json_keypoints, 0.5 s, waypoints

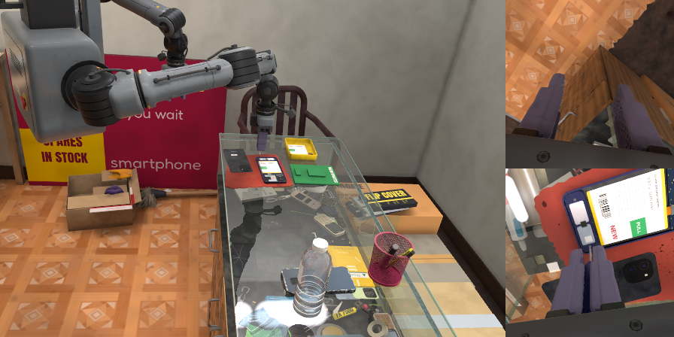R 593 -159 1020, 0 0 -100, -50 -86 0, 9. L 475 252 1061, 0 -1 -100, 100 0 0, 50. Base. Camera -258 -1244 1723, 52 69 -50, 82 -56 9
{"right": {"points": [593.0, -158.4, 1140.0, 600.7, -146.5, 1019.9, 586.1, -171.5, 1020.0]}, "left": {"points": [474.5, 253.3, 1181.3, 509.6, 252.6, 1061.3, 439.5, 252.4, 1061.3]}, "base": [0.0, 0.0, 0.000]}

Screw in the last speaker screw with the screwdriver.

{"right": {"points": [589.6, -159.4, 1137.9, 599.3, -161.6, 1017.9, 579.6, -158.6, 1018.0]}, "left": {"points": [474.2, 253.4, 1181.3, 509.2, 252.7, 1061.3, 439.2, 252.5, 1061.3]}, "base": [-0.1, 0.0, 0.000]}
